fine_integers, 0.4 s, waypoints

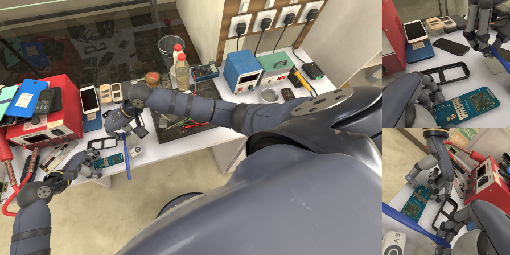R 480 5 56, 5 4 -100, 36 93 5, 8, tips 15 35 124, 24 58 126, 7 58 125, -10 41 57, -22 41 51. L 454 128 -3, -14 -45 -88, -95 31 0, 22, tips 18 -21 107, 17 -71 108, 6 -46 62, -10 -43 56, -22 -42 51. Base. Head -35 62. Camera 102 -37 661, 38 -27 -89, -58 -82 0
47986,522,5551,5670,30513,745,779,1520,3505,12397,2420,5755,12566,701,5813,12516,-1020,4122,5671,-2176,4143,5119,45372,12824,-259,15947,-22040,4010,2243,1824,-2085,10697,1746,-7103,10794,639,-4552,6241,-973,-4302,5602,-2209,-4167,5058,0,0,0,-6162,10885

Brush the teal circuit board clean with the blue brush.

43844,7131,4351,6443,30648,803,0,1717,5230,11759,2221,4807,12234,607,4925,12121,-1024,4218,5630,-2138,4145,5093,45358,12871,-342,15850,-22084,3961,681,1812,-3105,10380,1776,-6105,10439,641,-4505,6277,-984,-4288,5663,-2175,-4168,5101,22,-3,-1,-6159,10884
